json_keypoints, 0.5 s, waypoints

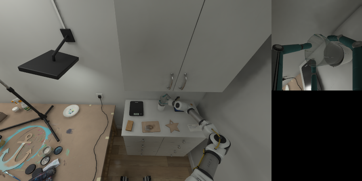R 841 -318 1033, 77 28 -57, -57 -11 -82, 62, tips 0 -22 196, 44 13 200, -42 13 200. Base. Head 0 45. Camera 67 -11 1948, 70 0 -71, 0 -100 -1
{"arm": {"points": [748.5, -351.7, 1101.9, 864.1, -313.3, 1066.6, 817.3, -322.2, 999.5], "thumb": [0.0, -22.5, 196.5], "index": [43.8, 13.3, 199.6], "middle": [-42.5, 12.8, 199.6]}, "base": [0.0, 0.0, 0.000], "head": [0.001, 0.786]}

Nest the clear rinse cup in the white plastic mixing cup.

{"arm": {"points": [741.6, -343.9, 1085.8, 854.5, -308.5, 1046.7, 818.9, -318.9, 991.3], "thumb": [0.0, -21.8, 196.5], "index": [17.6, 9.9, 195.6], "middle": [-15.4, 8.8, 195.6]}, "base": [0.0, 0.1, 0.000], "head": [0.003, 0.786]}
